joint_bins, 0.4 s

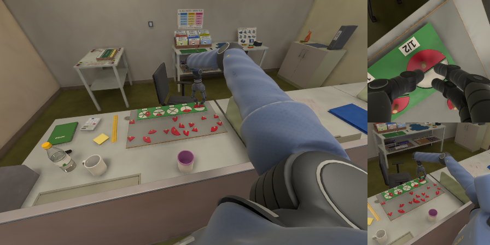R joints 98 38 -139 41 -74 35 -117, 879 -711 69, -16 -3 -99, -86 -49 16, 14, tips 0 -20 176, 15 18 179, -15 16 178. Torso joints 655. Base. Head -34 42. Camera 130 -53 727, 62 -41 -67, -55 -83 0

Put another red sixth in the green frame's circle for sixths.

149 171 146 196 132 87 164 25 128 128 128 128 128 127 128 128 128 128 128 128 128 128 128
